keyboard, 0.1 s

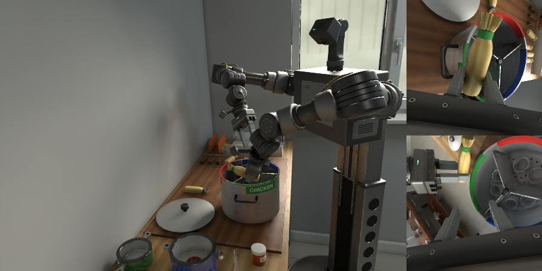R 155 389 1072, 16 80 -58, -47 58 67, 54. L 135 477 952, -16 82 55, 42 -45 79, 32. Base. Camera 709, -3 31 95, 100 9 0

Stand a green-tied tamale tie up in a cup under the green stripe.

R> d1 r5 s4 k1 e3 l3 L> d9 r4 w5 e7 j6 x3
